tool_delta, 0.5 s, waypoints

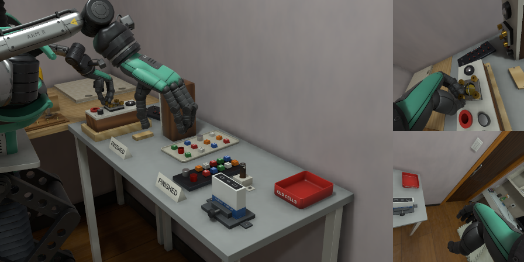R -67 302 766, 1 100 -1, 98 -1 -19, 60, tips 15 9 124, 21 84 125, 4 84 125, -12 85 122, -27 87 109. L -360 529 1588, -1 100 -1, -52 -1 -85, 8, tips 17 -36 124, 24 -60 125, 6 -58 125, -10 -42 56, -22 -42 51. Base. Camera 645, -1 39 92, 100 3 0

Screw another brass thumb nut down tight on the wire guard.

R500500500500500500501t500499500i500500500m500500500r500500500 L500500499500500597492t499485495i499506498m500506497r500498499l500500500 B500500500
